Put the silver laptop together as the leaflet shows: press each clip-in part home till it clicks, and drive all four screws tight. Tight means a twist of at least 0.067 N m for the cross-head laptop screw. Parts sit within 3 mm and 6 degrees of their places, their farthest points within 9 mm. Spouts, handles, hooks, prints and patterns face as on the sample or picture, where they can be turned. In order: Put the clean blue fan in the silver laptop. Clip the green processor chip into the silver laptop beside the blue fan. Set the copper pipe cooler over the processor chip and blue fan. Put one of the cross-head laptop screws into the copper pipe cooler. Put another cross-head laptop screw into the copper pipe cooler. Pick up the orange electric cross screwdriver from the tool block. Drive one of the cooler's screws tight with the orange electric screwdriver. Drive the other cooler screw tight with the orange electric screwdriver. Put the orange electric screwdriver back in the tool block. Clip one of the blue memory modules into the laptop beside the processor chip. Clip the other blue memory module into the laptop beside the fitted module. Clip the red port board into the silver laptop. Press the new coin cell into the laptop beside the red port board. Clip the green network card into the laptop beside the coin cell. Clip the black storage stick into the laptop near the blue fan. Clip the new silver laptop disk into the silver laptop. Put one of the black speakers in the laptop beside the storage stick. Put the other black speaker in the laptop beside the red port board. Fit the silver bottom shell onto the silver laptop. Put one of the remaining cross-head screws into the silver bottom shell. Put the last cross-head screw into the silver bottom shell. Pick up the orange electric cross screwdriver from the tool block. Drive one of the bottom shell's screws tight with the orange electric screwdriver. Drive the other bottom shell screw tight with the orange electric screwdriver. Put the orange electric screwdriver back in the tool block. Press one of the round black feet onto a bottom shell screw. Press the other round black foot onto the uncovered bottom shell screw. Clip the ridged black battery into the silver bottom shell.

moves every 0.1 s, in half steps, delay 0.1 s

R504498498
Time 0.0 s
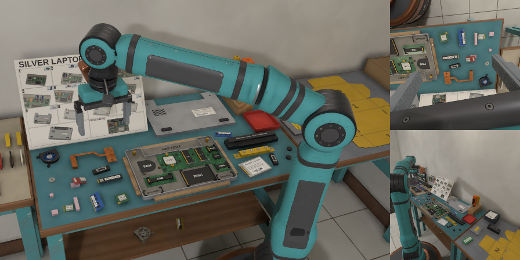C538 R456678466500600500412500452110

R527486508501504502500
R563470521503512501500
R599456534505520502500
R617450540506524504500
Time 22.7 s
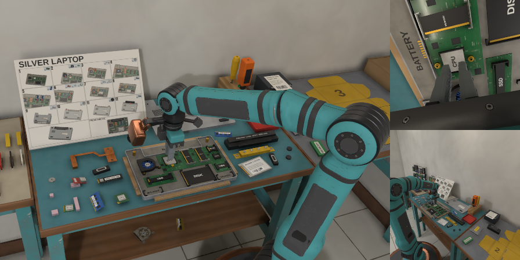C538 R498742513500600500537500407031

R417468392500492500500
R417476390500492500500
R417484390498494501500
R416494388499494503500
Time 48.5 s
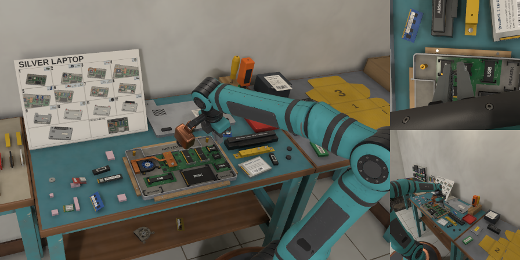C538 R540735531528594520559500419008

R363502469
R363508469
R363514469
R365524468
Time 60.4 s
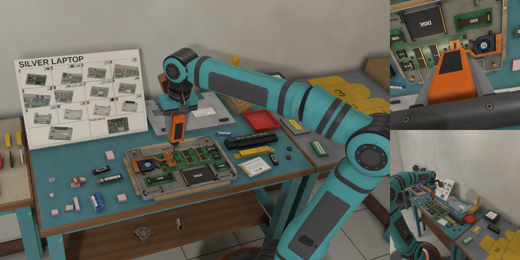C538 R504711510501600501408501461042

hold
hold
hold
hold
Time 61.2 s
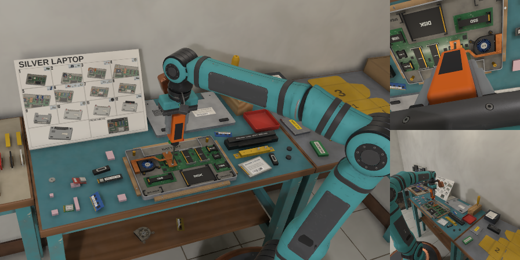C538 R504711510501600501408501461042

hold
hold
hold
hold
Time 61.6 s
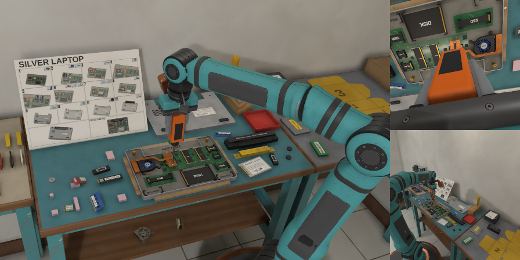C538 R504711510501600501408501461042

hold
hold
hold
hold
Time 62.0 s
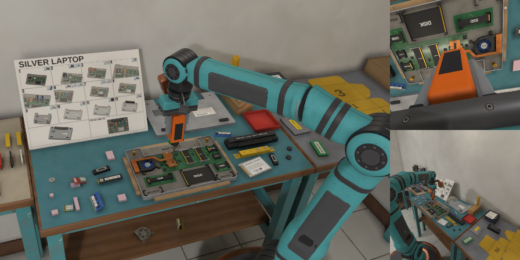C538 R504711510501600501408501461042

hold
hold
hold
R499506498498502501500
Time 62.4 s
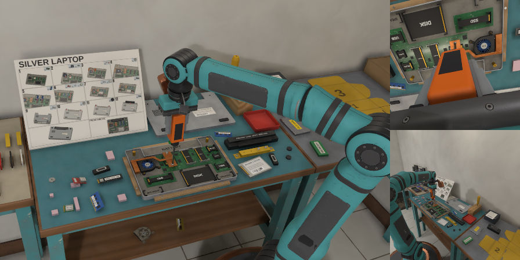C538 R504711510501600501408501461042

hold
hold
R501506497
hold
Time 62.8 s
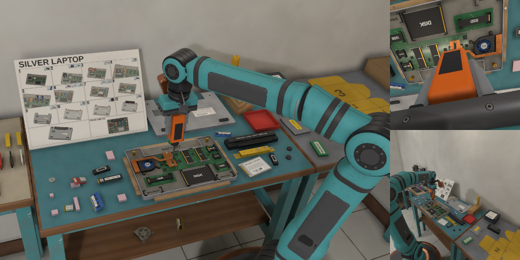C538 R504711510501600500408501460042

hold
hold
hold
hold
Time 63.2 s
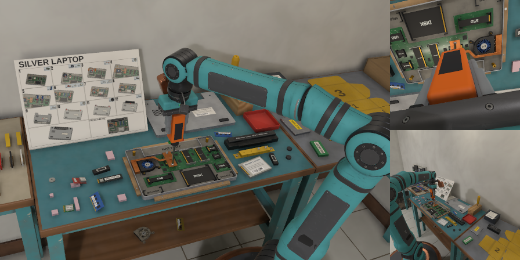C538 R504711510501600500408501460042

R501502497
R501498497
R501498497498498501500
R501496497498492501500
R501490497
R501482497
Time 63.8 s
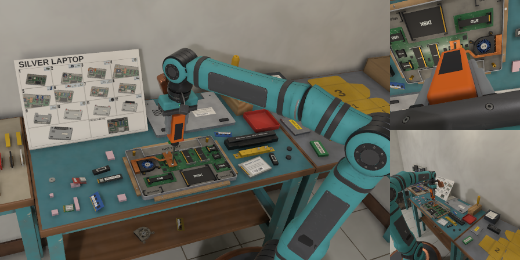C538 R504711510501600501409501459042

R501468497
R500458504
R492462527
R481474552
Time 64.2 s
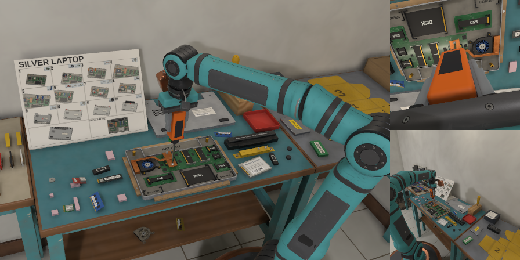C538 R504707510501600500410500457042

R471498571
R472510573
R481512552
hold
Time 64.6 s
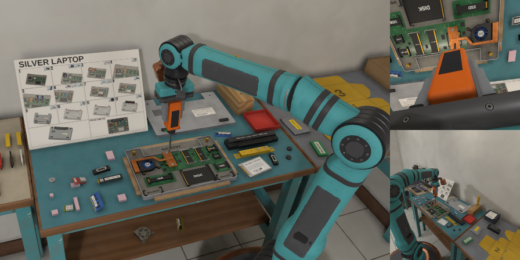C538 R500706520501600499410500457042

R500498506
hold
hold
hold
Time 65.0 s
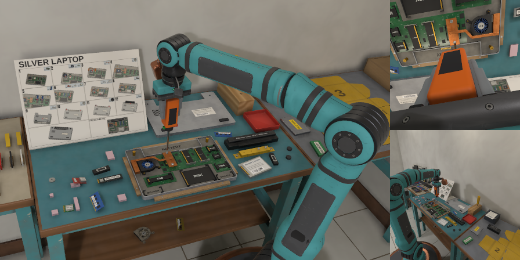C538 R499707524501600500410500457042

R502506499
R504514500
R504518500
R502516499
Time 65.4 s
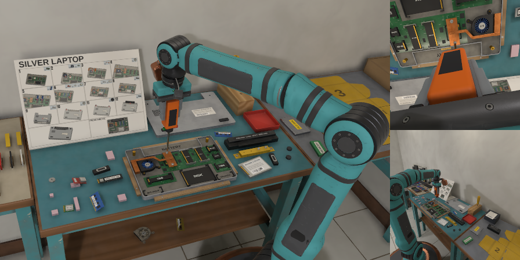C538 R499709524501600500410501457042

R502514499501500502500
R501514497
hold
hold
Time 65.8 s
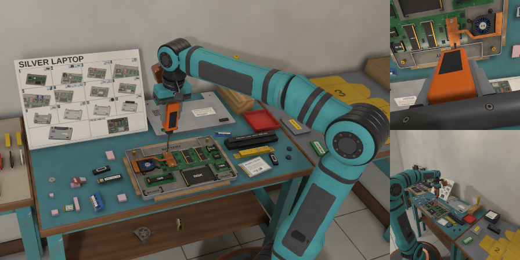C538 R499710524500600500410500457042

hold
hold
hold
hold
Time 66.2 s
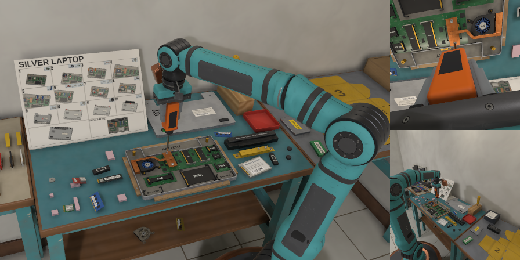C538 R499710524500600500410500457042

hold
hold
hold
hold
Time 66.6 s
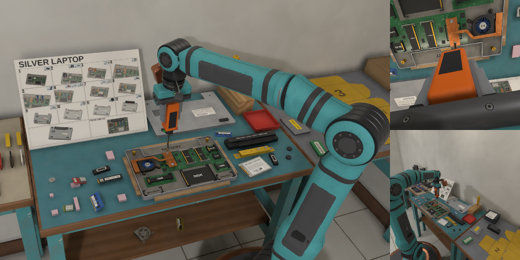C538 R499710524500600500410500457042

hold
hold
hold
hold
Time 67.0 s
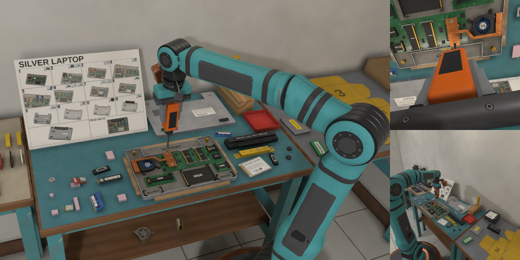C538 R499711524500600500410500457042

hold
hold
hold
hold
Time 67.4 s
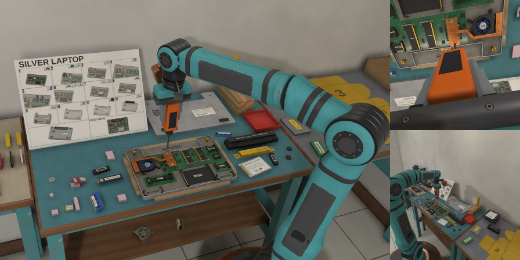C538 R499711524500600500410500457042

hold
hold
hold
hold
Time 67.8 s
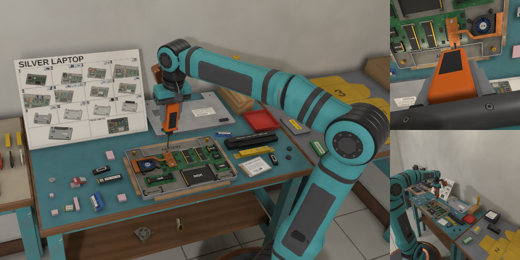C538 R499711524500600500410500457042

hold
hold
hold
hold
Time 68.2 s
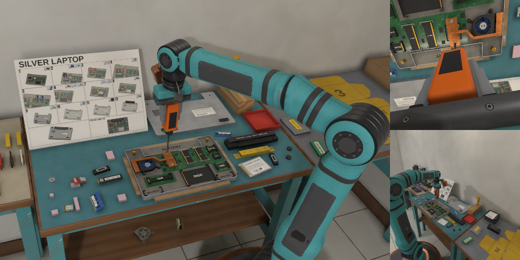C538 R499711524500600500410500457042

hold
hold
hold
hold
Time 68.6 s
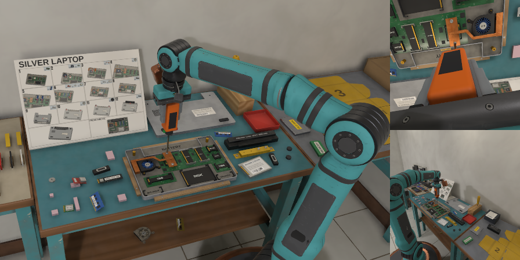C538 R499711524500600500410500457042

R502506499500500500500
hold
hold
hold
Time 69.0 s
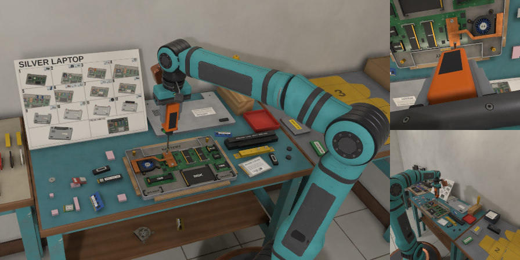C538 R499711524500600500410500456042

R501502497
R501498497
R501496497500498500500
R502494499500494500500
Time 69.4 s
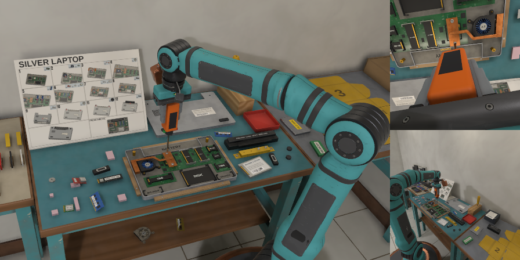C538 R499711524500600500410500455042

R502490499500492500500
R502482499
R502466499
R506454504
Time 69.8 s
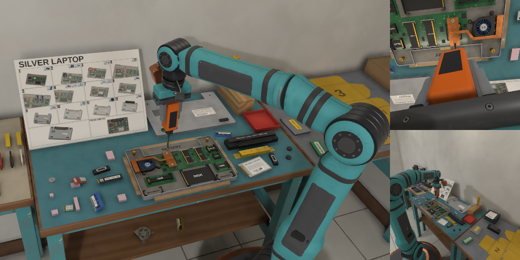C538 R499710524500600500412500452042

R528446530
R554444560500502500500
R575446585500504500500
R582448598
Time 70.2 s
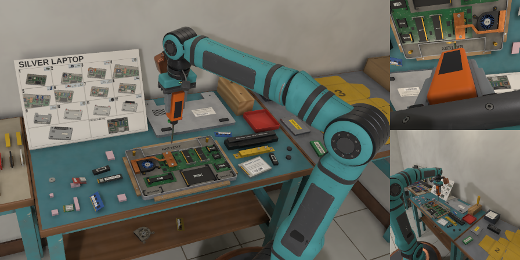C538 R504702530500600500412500453042

R586454601502504499500
R587458602502504499500
R589462602
R589466602499504498500
